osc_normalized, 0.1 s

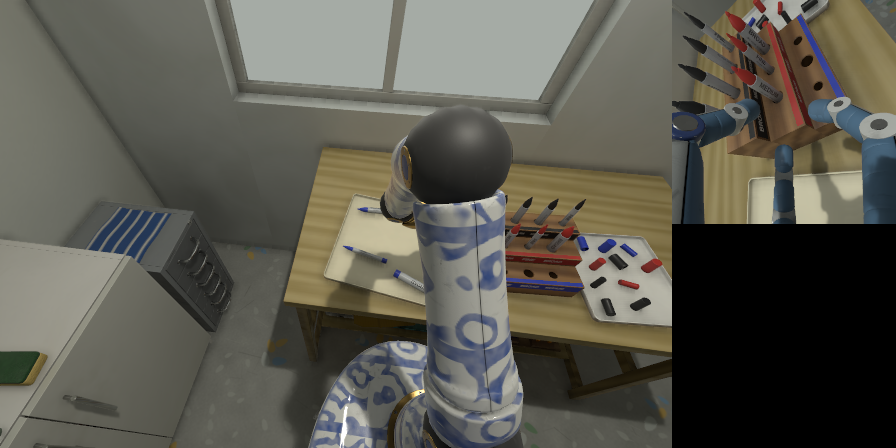R 472 -122 162, 15 -84 -51, -42 42 -81, 47, tips 0 -32 147, 27 16 146, -27 16 147. Base. Camera 14 161 750, 61 8 -79, 13 -99 0

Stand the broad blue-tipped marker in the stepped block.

[-0.021, 0.046, 0.002, 0.102, -0.009, -0.054, 0.34, 0.000, 0.000, 0.000, 0.000, 0.000, 0.000, 0.000, 0.000, 0.000, 0.000, 0.000, 0.000]
